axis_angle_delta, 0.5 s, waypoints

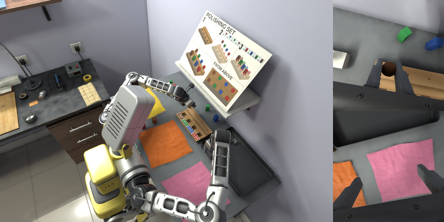R 408 -225 968, 0 0 -100, 0 -100 0, 110. L 571 186 871, 57 0 -82, 1 -100 1, 24. Base. Camera 11 -500 1881, 30 55 -78, 88 -48 -1

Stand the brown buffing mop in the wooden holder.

right position: 0.0 0.0 0.0
left position: 0.0 -0.2 -0.6; rotation: 0.97 0.24 0.05 0.6; gripper: 2.1
base: 0.0 0.0 0.0
